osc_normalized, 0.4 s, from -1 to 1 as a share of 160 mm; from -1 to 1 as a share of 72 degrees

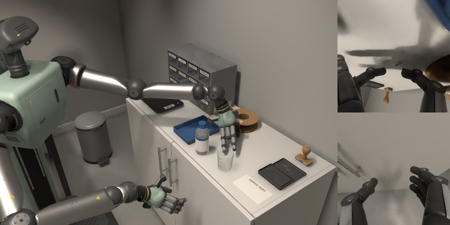R 646 -49 687, 60 54 -59, 70 -71 5, 73, tips 0 -46 145, 23 45 147, 0 44 146, -23 45 146. L 874 215 814, 44 -18 -88, 23 97 -8, 30, tips 0 25 129, 23 -103 129, 0 -23 131, -23 -103 129. Camera 864 -848 1621, -23 81 -53, 97 24 -5

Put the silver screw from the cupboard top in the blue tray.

[0.000, 0.000, 0.000, 0.000, 0.000, 0.000, -0.16, 0.000, 0.000, 0.000, 0.000, 0.000, 0.000, 0.000, 0.000, 0.000, 0.000, 0.000, 0.000, 0.005, 0.004, -0.087, 0.000, 0.001, 0.006, 0.52, 0.000, 0.000, 0.000, 0.000, 0.000, 0.000, 0.000, 0.000, 0.000, 0.000, 0.000, 0.000]
